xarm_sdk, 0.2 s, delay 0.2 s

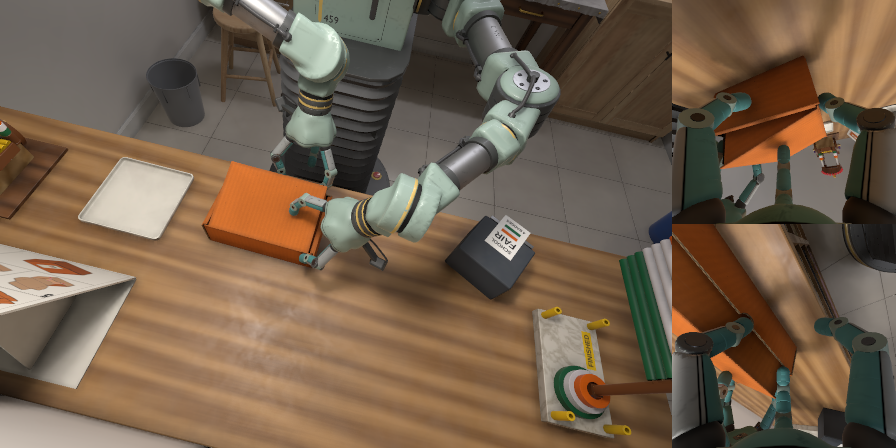R 472 -3 76, 26 -1 -97, -44 89 -13, 79, tips 0 -48 147, 41 23 146, -42 23 146. L 600 44 70, -11 -57 -82, 99 2 -15, 85, tips 0 50 147, 43 -25 147, -45 -27 146. Base. Camera 889 95 633, -50 -1 -87, -21 97 11
right.set_servo_cartesian([472.1, -2.6, 75.8, -172.3, 13.0, -151.9])
right.set_gripper_position(471)
right.move_thumb(0.0, -47.7, 146.7)
right.move_index(40.8, 23.1, 146.3)
right.move_middle(-41.7, 22.9, 146.1)
left.set_servo_cartesian([600.1, 44.0, 70.0, -169.4, 33.8, 97.3])
left.set_gripper_position(510)
left.move_thumb(0.0, 49.9, 146.5)
left.move_index(43.0, -25.0, 146.6)
left.move_middle(-45.1, -26.5, 146.2)
base.move(0.0, 0.0, 0.0)

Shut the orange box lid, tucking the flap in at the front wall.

right.set_servo_cartesian([446.9, -6.9, 96.3, -172.3, 13.1, -152.1])
right.set_gripper_position(473)
right.move_thumb(0.0, -47.4, 145.9)
right.move_index(41.1, 23.2, 146.3)
right.move_middle(-41.8, 23.5, 146.3)
left.set_servo_cartesian([600.7, 42.0, 64.8, -174.9, 23.3, 94.9])
left.set_gripper_position(403)
left.move_thumb(0.0, 44.9, 146.5)
left.move_index(43.3, -25.2, 146.6)
left.move_middle(-39.5, -24.6, 146.3)
base.move(0.1, 0.0, 0.0)
